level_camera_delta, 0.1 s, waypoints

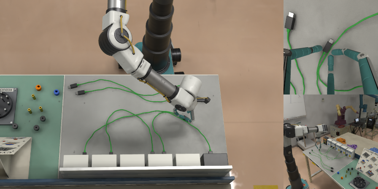R 274 1703 657, 8 100 -5, -50 0 -86, 20, tips 0 -31 200, 8 4 200, -7 4 200. Base. Camera 1753, 4 91 41, 100 -4 0

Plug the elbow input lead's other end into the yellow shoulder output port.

R504514498500500500499t500500500i500500500m500499499 B500501500
